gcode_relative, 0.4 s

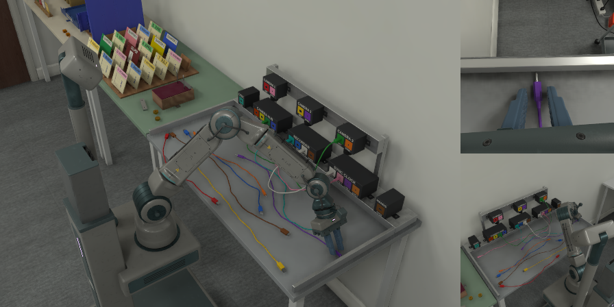R 495 -454 20, 2 -50 -87, -100 -7 2, 26. Base. Camera -366 -1210 1279, 41 67 -62, 84 -54 -2

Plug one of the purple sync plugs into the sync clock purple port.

G91 G1 X-0.1 Y-1.1 Z-4.1
